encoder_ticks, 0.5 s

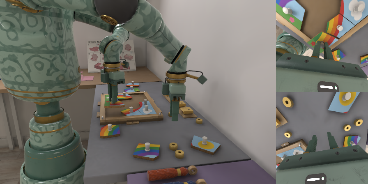R joints 84 43 -110 85 105 -74 76, 489 -274 69, -2 0 -100, -18 -98 0, 36. L joints 77 -6 -108 95 97 -91 164, 286 -94 81, -1 0 -100, 51 -86 -1, 14. Torso joints 372. Base. Camera 266 -912 357, 15 95 -29, 99 -16 -1
3006,2537,800,3019,3240,1203,2914,36,2924,1977,817,3131,3157,1012,3917,14,372,0,0,2048

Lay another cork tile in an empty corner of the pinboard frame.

2954,2505,880,2693,3345,1174,2581,36,2890,1938,811,3053,3135,1033,3911,0,372,0,0,2048
